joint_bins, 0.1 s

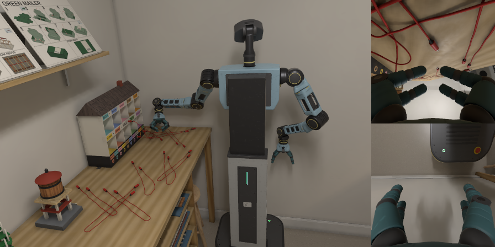R joints -6 33 -45 91 20 -64 -48, 265 -199 658, 0 0 -100, 0 100 0, 112, tips 19 -66 131, 19 66 131, -19 66 131, -19 -66 131. L joints 41 19 88 67 -84 -104 17, 121 606 908, -69 -23 -69, 31 -95 0, 20, tips 19 18 109, 19 -18 110, -19 -19 109, -19 19 109. Torso joints 791. Base. Camera -1611 -127 1681, 89 28 -36, 27 -96 -8

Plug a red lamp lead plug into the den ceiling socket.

128 128 128 128 128 128 128 255 128 128 128 128 128 128 128 128 128 128 128 128 128 129 128 126 128 128 129 47 128 128 128 128 128 128 128 128 128 128 128 128 128 128 128 128
